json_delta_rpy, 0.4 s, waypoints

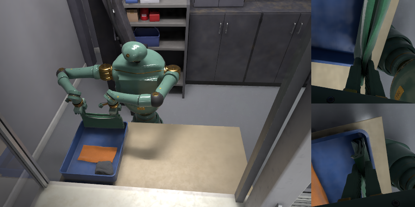R 319 -381 177, -14 0 -99, -99 0 14, 8. L 321 -140 177, -13 0 -99, -99 1 13, 8. Base. Camera 1402 281 1334, -72 -10 -68, -9 99 -4

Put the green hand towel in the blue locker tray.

{"right": {"position": {"x": 72.0, "y": 1.2, "z": -106.9}, "rotation": {"roll": 0.3, "pitch": -4.1, "yaw": -0.2}, "grip": 0.04}, "left": {"position": {"x": 74.7, "y": 0.0, "z": -107.1}, "rotation": {"roll": -0.2, "pitch": -3.9, "yaw": 0.4}, "grip": 0.04}, "base": {"forward": 0.0, "left": 0.1, "turn_left": 0.0}}
